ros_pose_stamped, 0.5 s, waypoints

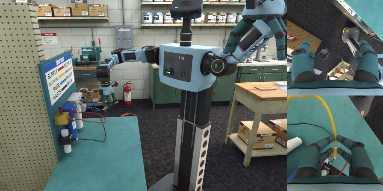R 382 -297 260, -11 -1 -99, -16 99 0, 1, tips 18 -7 132, 19 10 132, -19 11 130, -19 -11 130. L 349 450 659, 0 0 -100, 0 -100 0, 112, tips 19 66 131, 19 -66 131, -19 -66 131, -19 66 131. Base. Camera 896 636 724, -61 -71 -36, -76 65 0
right_pose: {position: {x: 0.3824, y: -0.2966, z: 0.2595}, orientation: {x: 0.080, y: -0.995, z: 0.002, w: 0.057}}
right_gripper: {position: 0.0007}
right_thumb: {thumb_x: 0.0184, thumb_y: -0.0070, thumb_z: 0.1321}
right_index: {index_x: 0.0186, index_y: 0.0099, index_z: 0.1317}
right_middle: {middle_x: -0.0186, middle_y: 0.0115, middle_z: 0.1299}
right_ring: {ring_x: -0.0186, ring_y: -0.0115, ring_z: 0.1299}
left_pose: {position: {x: 0.3492, y: 0.4500, z: 0.6588}, orientation: {x: 1.000, y: 0.000, z: -0.001, w: 0.000}}
left_gripper: {position: 0.1117}
left_thumb: {thumb_x: 0.0186, thumb_y: 0.0661, thumb_z: 0.1311}
left_index: {index_x: 0.0186, index_y: -0.0661, index_z: 0.1310}
left_middle: {middle_x: -0.0186, middle_y: -0.0661, middle_z: 0.1310}
left_ring: {ring_x: -0.0186, ring_y: 0.0661, ring_z: 0.1310}
base: {forward: 0.0000, left: 0.0000, turn_left: 0.000}

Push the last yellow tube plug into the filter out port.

right_pose: {position: {x: 0.4586, y: -0.3626, z: 0.2654}, orientation: {x: -0.252, y: -0.968, z: -0.002, w: 0.009}}
right_gripper: {position: 0.0000}
right_thumb: {thumb_x: 0.0187, thumb_y: 0.0261, thumb_z: 0.1079}
right_index: {index_x: 0.0186, index_y: -0.0341, index_z: 0.0944}
right_middle: {middle_x: -0.0186, middle_y: -0.0283, middle_z: 0.0993}
right_ring: {ring_x: -0.0186, ring_y: 0.0278, ring_z: 0.0993}
left_pose: {position: {x: 0.3491, y: 0.4498, z: 0.6590}, orientation: {x: 1.000, y: 0.000, z: 0.000, w: 0.000}}
